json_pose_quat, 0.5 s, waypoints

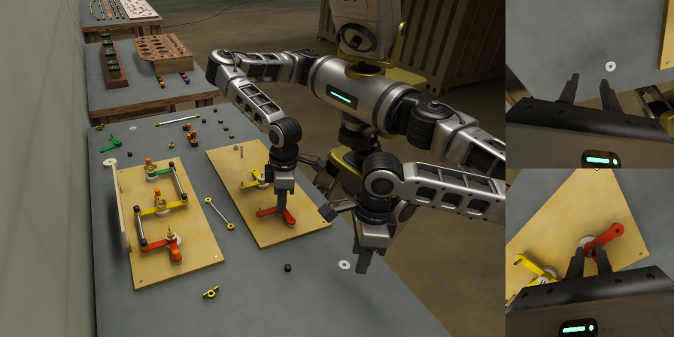R 332 61 906, 0 0 -100, 52 85 0, 21. L 321 320 947, 1 0 -100, -61 -79 0, 39. Base. Camera 738 610 1496, -41 -71 -58, -86 51 -1
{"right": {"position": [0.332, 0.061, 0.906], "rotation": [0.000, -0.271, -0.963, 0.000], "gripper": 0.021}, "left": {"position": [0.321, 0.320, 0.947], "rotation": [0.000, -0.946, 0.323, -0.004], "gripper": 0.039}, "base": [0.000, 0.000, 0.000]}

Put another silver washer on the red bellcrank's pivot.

{"right": {"position": [0.332, 0.061, 0.904], "rotation": [-0.001, -0.271, -0.963, -0.002], "gripper": 0.037}, "left": {"rotation": [0.004, -0.945, 0.327, -0.003]}, "base": [-0.001, 0.000, 0.000]}
